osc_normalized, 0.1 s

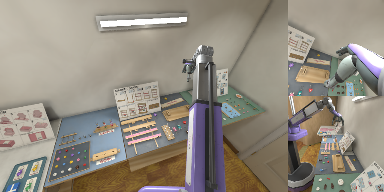R 735 -108 460, 0 0 -100, 100 0 0, 93, tips 15 -10 122, 23 103 119, 6 105 123, -9 33 85, -20 34 78. Base. Camera 40 173 876, 75 2 -66, 2 -100 0

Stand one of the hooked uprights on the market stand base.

[0.000, 0.000, 0.000, 0.000, 0.000, 0.000, -1.00, 0.000, 0.000, 0.000, 0.000, 0.000, 0.000, 0.000, 0.000, 0.000, -0.003, -0.006, -0.010, 0.007, -0.004, 0.003, 0.000, 0.000, 0.000]
